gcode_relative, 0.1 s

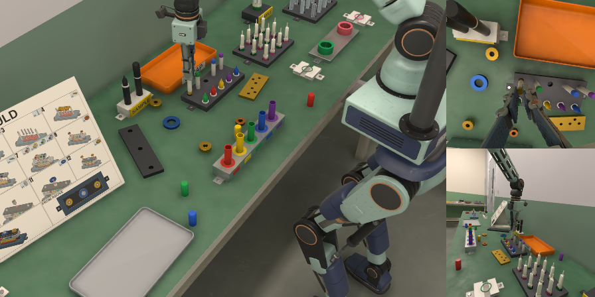R 548 260 103, 0 1 -100, 50 -86 0, 11. Base. Camera -387 1126 1051, 48 -52 -70, -73 -68 1

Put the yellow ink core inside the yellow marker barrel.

G91 G1 X-6.1 Y2.5 Z14.1 A0.0 B0.0 C0.0 S0.0
